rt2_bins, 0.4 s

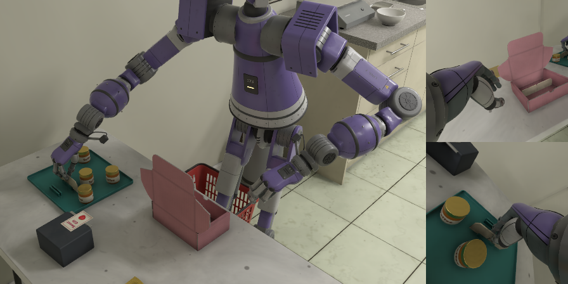R 478 -457 54, -4 -20 -98, 98 -22 0, 0, tips 15 39 124, 24 52 126, 6 52 125, -10 40 61. L 361 206 176, 15 -43 -89, -92 27 -29, 25, tips 15 -27 124, 23 -67 125, 6 -67 125, -10 -40 66. Base. Camera 1358 671 1054, -72 -44 -54, -54 84 2

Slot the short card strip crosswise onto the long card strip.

0 125 135 164 128 128 135 255 128 128 128 128 128 128 128 127 127 128 129 125 128 128 128 128 128 128 189 128 128 128 128 128 128 128 128 128 128 128 128 128 128 128
